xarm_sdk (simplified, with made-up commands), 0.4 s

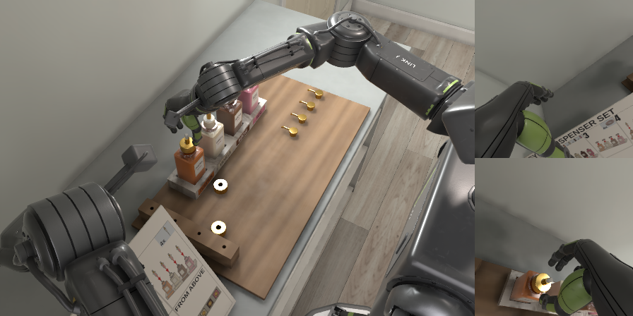R 593 -47 194, 0 1 -100, 97 -24 -1, 47, tips 14 15 124, 24 77 125, 6 77 125, -10 41 61, -22 40 56. L 467 355 411, 0 0 -100, -100 0 0, 96, tips 15 12 123, 21 -106 124, 4 -106 125, -13 -107 122, -28 -104 102. Base. Camera 158 455 920, 32 -54 -78, -86 -51 -1
right.set_servo_cartesian([592.5, -46.8, 193.7, -179.7, -0.3, 75.9])
right.set_gripper_position(413)
right.move_thumb(14.4, 15.5, 124.0)
right.move_index(24.3, 76.9, 125.0)
right.move_middle(6.0, 77.2, 124.9)
right.move_ring(-10.5, 41.3, 61.0)
right.move_little(-21.6, 39.6, 56.0)
left.set_servo_cartesian([467.1, 355.2, 411.1, 179.9, -0.2, -89.9])
left.set_gripper_position(850)
left.move_thumb(15.0, 12.0, 123.1)
left.move_index(21.1, -105.7, 124.2)
left.move_middle(4.0, -106.2, 125.3)
left.move_ring(-12.6, -106.9, 121.5)
left.move_little(-28.2, -104.4, 102.2)
base.move(0.0, 0.0, 0.0)

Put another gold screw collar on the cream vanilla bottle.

right.set_servo_cartesian([536.0, -8.6, 212.3, -179.7, -0.3, 79.2])
right.set_gripper_position(459)
right.move_thumb(15.3, 13.2, 124.0)
right.move_index(23.3, 80.0, 125.0)
right.move_middle(6.0, 80.3, 124.9)
right.move_ring(-10.4, 41.2, 64.4)
right.move_little(-21.1, 39.9, 58.4)
left.set_servo_cartesian([467.0, 355.4, 411.0, 179.9, -0.2, -89.9])
left.move_thumb(15.0, 11.9, 123.1)
base.move(0.0, 0.1, 0.0)
